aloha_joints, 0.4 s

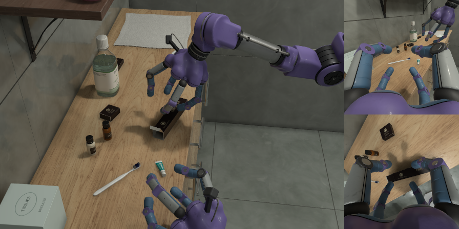R joints 20 13 98 43 -109 -131, 685 -360 104, 47 -8 -88, -85 21 -47, 80, tips 0 -50 179, 49 0 179, 0 49 179, -49 0 179. L joints 26 0 61 113 -77 55, 739 16 136, 42 -91 -1, -72 -34 60, 80, tips 0 50 179, 50 0 179, 0 -50 179, -49 0 179. Camera 815 658 873, -11 -77 -63, -99 15 0
[0.449, 0.001, 1.064, 1.965, -1.340, 0.958, 0.41, 0.000, 0.050, 0.179, 0.050, 0.000, 0.179, 0.000, -0.050, 0.179, -0.049, 0.000, 0.179, 0.341, 0.227, 1.709, 0.750, -1.898, -2.285, 0.41, 0.000, -0.050, 0.179, 0.049, 0.000, 0.179, 0.000, 0.049, 0.179, -0.049, 0.000, 0.179]

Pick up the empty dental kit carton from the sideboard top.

[0.449, 0.001, 1.064, 1.965, -1.342, 0.959, 0.41, 0.000, 0.049, 0.179, 0.050, 0.000, 0.179, 0.000, -0.050, 0.179, -0.050, 0.000, 0.179, 0.481, 0.187, 1.560, 0.923, -2.190, -2.581, 0.41, 0.000, -0.051, 0.179, 0.049, 0.000, 0.179, 0.000, 0.049, 0.179, -0.049, 0.000, 0.179]
